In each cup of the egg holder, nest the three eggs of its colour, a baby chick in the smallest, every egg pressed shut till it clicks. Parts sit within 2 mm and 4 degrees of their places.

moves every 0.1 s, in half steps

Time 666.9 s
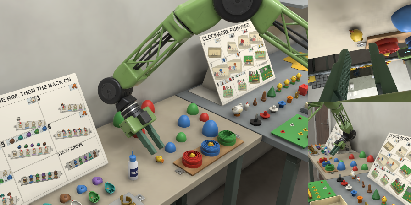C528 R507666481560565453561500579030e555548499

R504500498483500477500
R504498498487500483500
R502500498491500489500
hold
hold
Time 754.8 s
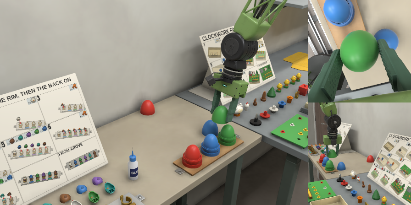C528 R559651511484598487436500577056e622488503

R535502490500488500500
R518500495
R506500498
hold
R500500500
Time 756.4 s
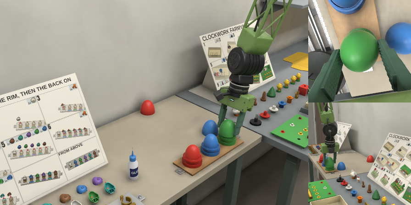C528 R564664509485598486432500573056e613493506

R500508500
hold
R500500500
hold
hold
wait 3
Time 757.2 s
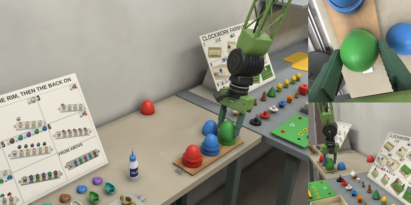C528 R564664509485598486432500573056e611494506

R500500500498506498500
R500500500498512498500
hold
hold
hold
hold
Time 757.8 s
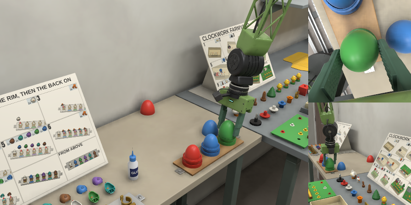C528 R564664509485598486436501577056e611494507

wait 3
R500502500
R500506500
R500508500
R500506500
R500504500
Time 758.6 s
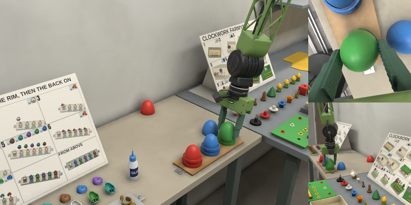C528 R564666509485598486436501577056e610495507

R500504500
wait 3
R500502500
hold
hold
R500502500500500500514
R500500500500500500510
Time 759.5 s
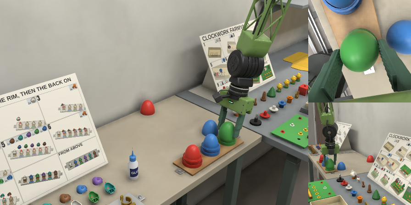C528 R564666509484598486436501577057e610495507

hold
hold
R500498500
R500494500502500500500
R498486500
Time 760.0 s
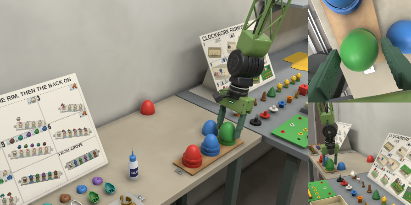C528 R564665509485598486436501577067e611494506

R498478500
R500462500
R502444500
R498444504500508500500
R493464510502522498500
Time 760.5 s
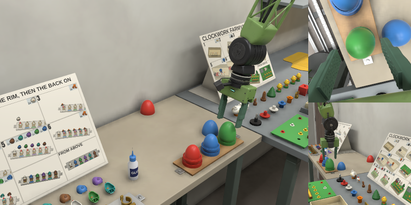C528 R564653510484598487438500578067e622487503

R489482515504530496500
R487490517504532494500
R485494521504534494500
R485498521504534496500
R487498521502534496500
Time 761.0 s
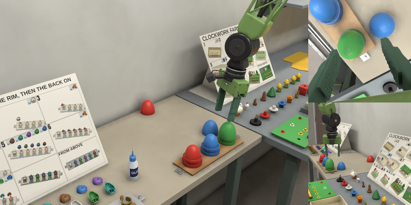C528 R561651514486599494461500592067e623487502

R485500521502534494500
R485502521502534494500
R485502519502534494500
R485504521500534494500
R487506519500534494500
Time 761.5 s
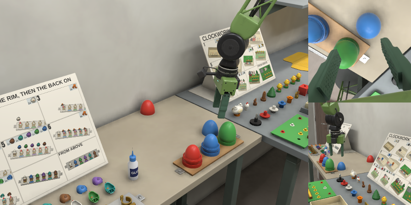C528 R557651520490600499493500600067e619489504

R489510517500534494500
R489514515500534494500
R491518515500534494500
R493520510500532494500
R496520506500530494500
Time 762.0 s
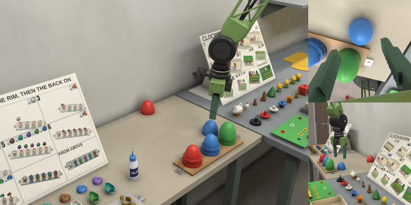C528 R554654524496600501526500597067e613493506

R498518504498526496500
R500512502498518498500
R500508500500510498500
R500504500500506498500
hold
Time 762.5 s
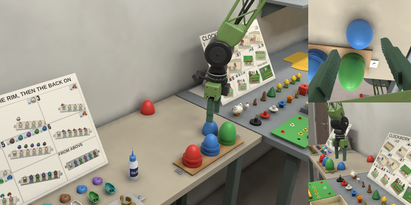C528 R553658525500600500543500590067e610495507

hold
hold
R500514500500500500505
R500526500
R500538500
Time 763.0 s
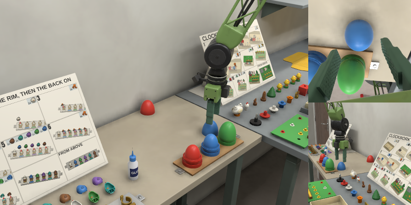C528 R553661525500600500544500590067e607497508

R502544500
R500546500
R500540500
R500530500
R500522500
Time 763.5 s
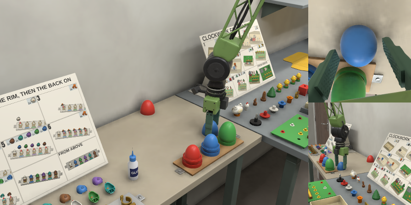C528 R554672525500600500544500590072e599503511

R500514500
R500508500
hold
hold
hold
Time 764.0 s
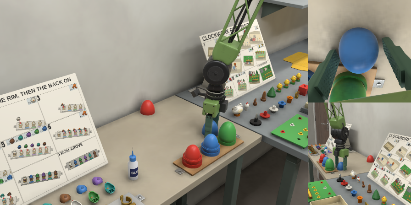C528 R554674525500600500544500590072e597505511

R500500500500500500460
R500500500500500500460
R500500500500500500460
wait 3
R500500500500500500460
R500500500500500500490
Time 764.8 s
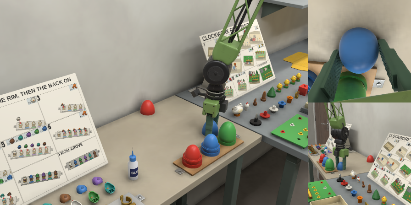C528 R554674525500600500544500590057e597505511

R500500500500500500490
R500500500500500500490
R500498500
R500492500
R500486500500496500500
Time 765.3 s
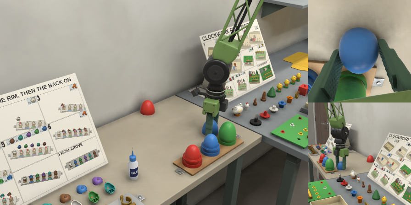C528 R554673525500600500543500590056e598504511

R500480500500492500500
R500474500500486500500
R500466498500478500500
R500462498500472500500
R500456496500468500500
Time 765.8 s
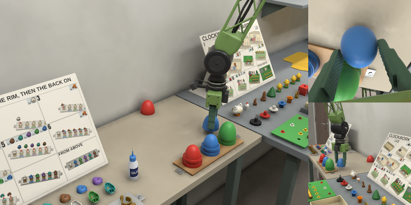C528 R554664525500600500525500597053e604499509

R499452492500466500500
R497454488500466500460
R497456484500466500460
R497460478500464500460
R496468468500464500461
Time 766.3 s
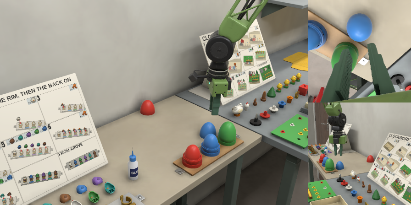C528 R553652520500600500491500600019e613492504

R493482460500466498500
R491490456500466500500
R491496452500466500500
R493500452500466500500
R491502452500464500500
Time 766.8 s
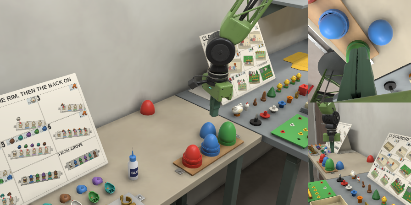C528 R551650507500600500459500591000e614491496

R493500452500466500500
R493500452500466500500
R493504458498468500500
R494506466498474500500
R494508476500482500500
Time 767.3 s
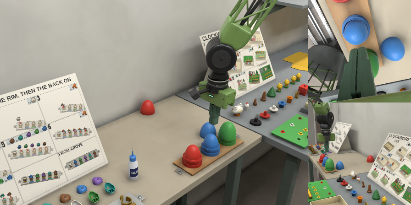C528 R549651496500600500434500575000e612491489

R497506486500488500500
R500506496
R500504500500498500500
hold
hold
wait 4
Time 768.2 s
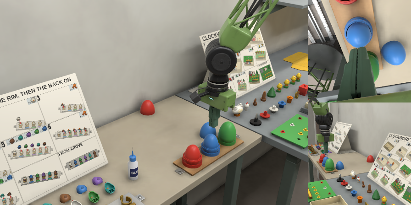C528 R549652495500600500431500573000e611492489

R500500502500504500540
R500500506500510500540
R501500512500518500540
R501500518500524500540
R503500522500530500540
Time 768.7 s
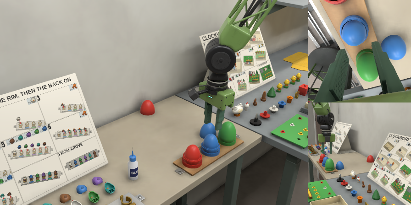C528 R549652498500600500444500583046e611492490

R504500526500534500534
R502500526500536500500
R502500526500536500500
R502500526500536500500
R502500526500536500500
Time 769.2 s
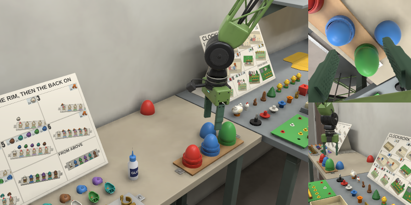C528 R550652506500600500475500597072e612492494

R502500526500536500500
R504500526500536500500
R502500526500536500500
R502502526500536500500
R502504526500536500500
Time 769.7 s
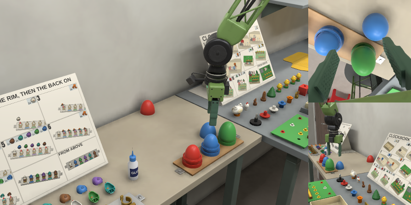C528 R550653513500600500510500599072e612492499

R504504526500536500500
R504506524502536500500
R502510524502536500500
R501514522500536500500
R501516520500536500500
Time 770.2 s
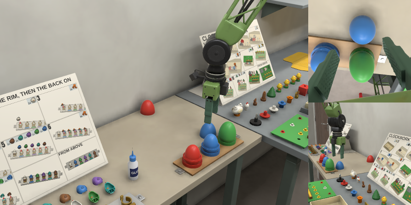C528 R551655519500600500544500590072e611494503

R501516512500530500500
R500514506500522500500
R500510504500516500500
R500506502500510500500
hold
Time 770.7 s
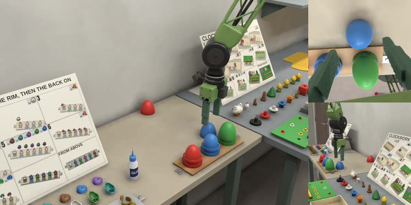C528 R551658521500600500558500581072e608496505

hold
hold
R500512500
R500526500
R500540500
R500544500
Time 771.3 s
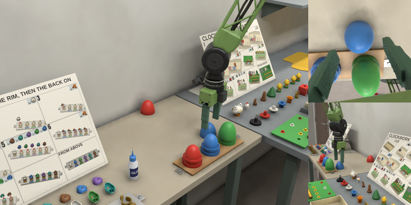C528 R551662521500600500558500581072e604498506

R500544500
R500540500
R502532500
R502524500
R500514500
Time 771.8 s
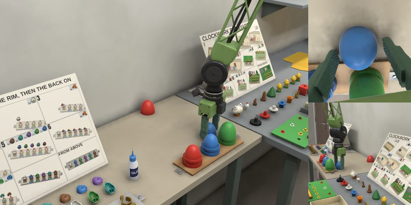C528 R551673521500600500558500581072e596504508

R498506500
hold
hold
R500500500500500500460
R500500500500500500460
R500500500500500500460
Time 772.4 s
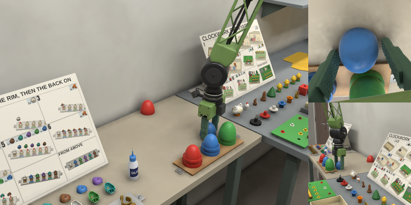C528 R551674521500600500558500581063e596505508

R500500500500500500460
R500500500500500500490
R500500500500500500490
R500500500500500500490
R500496500
